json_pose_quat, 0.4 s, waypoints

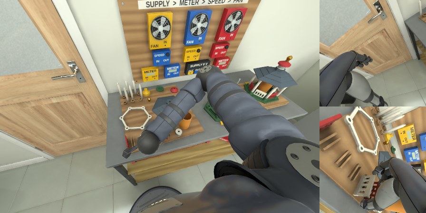R 384 -138 55, -2 -42 -91, 100 -5 0, 44, tips 15 6 125, 15 87 126, 6 43 74, -10 41 66, -21 39 59. L 421 340 312, 0 0 -100, -100 0 0, 96, tips 15 12 123, 21 -106 124, 4 -106 125, -13 -107 122, -28 -104 102. Base. Camera 121 -32 602, 59 -27 -76, -41 -91 0
{"right": {"position": [0.384, -0.138, 0.055], "rotation": [0.150, 0.707, 0.673, -0.156], "gripper": 0.044, "thumb": [0.015, 0.006, 0.125], "index": [0.015, 0.087, 0.126], "middle": [0.006, 0.043, 0.074], "ring": [-0.010, 0.041, 0.066], "little": [-0.021, 0.039, 0.059]}, "left": {"position": [0.421, 0.340, 0.312], "rotation": [0.000, 0.707, -0.707, 0.000], "gripper": 0.096, "thumb": [0.015, 0.012, 0.123], "index": [0.021, -0.106, 0.124], "middle": [0.004, -0.106, 0.125], "ring": [-0.013, -0.107, 0.122], "little": [-0.028, -0.104, 0.102]}, "base": [0.000, 0.000, 0.000]}

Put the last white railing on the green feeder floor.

{"right": {"position": [0.384, -0.138, 0.054], "gripper": 0.038, "thumb": [0.015, 0.009, 0.125], "index": [0.015, 0.081, 0.126]}}
